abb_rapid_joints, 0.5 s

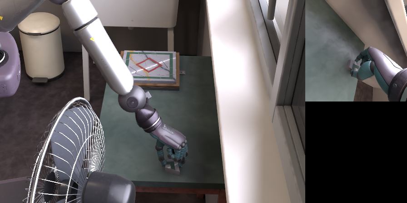R joints 36 57 -2 89 -32 -7 12, 554 -362 24, -5 -19 -98, 94 -33 2, 18, tips 15 24 124, 15 70 125, 7 44 70, -10 41 62, -21 40 56. Torso joints 693. Base. Camera 235 -1382 1052, 20 77 -60, 97 -24 1
MoveAbsJ [35.8,57.2,-2.2,88.7,-32.2,-6.6,12.5], vmax, fine, tool0;
g_MoveTo 17.6;
Set_thumb [15.4,24.1,124.1];
Set_index [15.2,69.5,124.8];
Set_middle [6.7,43.8,70.0];
Set_ring [-9.8,40.6,61.9];
Set_little [-20.9,40.0,55.9];
Set_torso [693.4];
Set_base [0.0,0.0,0.0];

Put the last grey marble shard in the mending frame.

MoveAbsJ [36.7,55.9,-1.0,89.2,-32.9,-5.8,12.3], vmax, fine, tool0;
g_MoveTo 2.9;
Set_thumb [16.4,40.6,120.3];
Set_index [16.8,54.0,121.1];
Set_middle [6.8,43.8,64.5];
Set_ring [-9.8,41.1,57.6];
Set_little [-21.2,41.0,52.4];
Set_base [-0.1,0.0,0.0];
